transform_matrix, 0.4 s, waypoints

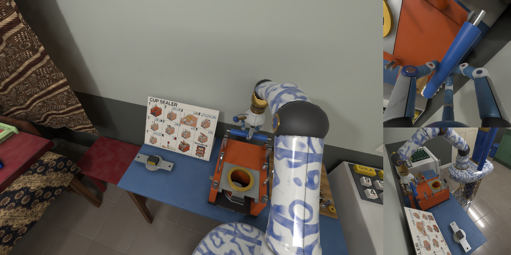R 616 80 997, 0 -1 -100, 100 2 0, 24, tips 0 -26 148, 12 12 144, -12 12 145. Base. Camera 17 176 1605, 66 21 -72, 31 -95 0
matrix: -0.017 1.000 0.003 0.616 1.000 0.017 -0.007 0.080 -0.007 0.003 -1.000 0.997; gripper: 0.024; thumb: 0.000 -0.026 0.148; index: 0.012 0.012 0.144; middle: -0.012 0.012 0.145
base: 0.000 0.000 0.000

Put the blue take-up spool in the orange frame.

matrix: -0.016 1.000 0.000 0.616 1.000 0.016 0.000 0.083 0.000 0.000 -1.000 0.982; gripper: 0.009; thumb: 0.000 -0.012 0.143; index: 0.007 0.004 0.141; middle: -0.007 0.004 0.141
